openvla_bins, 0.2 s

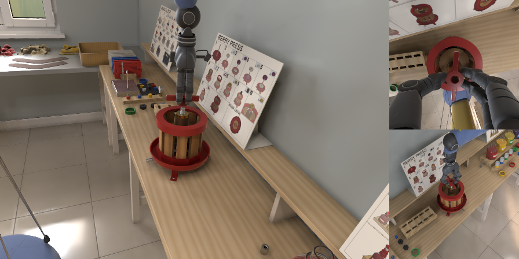R -41 -118 974, -8 86 50, 9 51 -86, 28, tips 0 -26 176, 15 24 178, -15 24 178. Base. Camera 1452, 8 -86 -50

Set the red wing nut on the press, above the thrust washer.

128 134 132 128 128 129 22 128 128 128 128 128 128 128 128 128 128 128 128
